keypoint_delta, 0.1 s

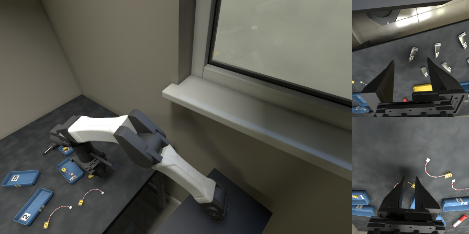R -291 644 344, -8 100 5, -51 0 -86, 24. L -460 581 -93, -1 100 2, -70 1 -72, 75. Camera 1510, 0 70 72, 100 0 0

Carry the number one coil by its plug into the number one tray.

R494510471513501494511501495 L500500500500500500500500500
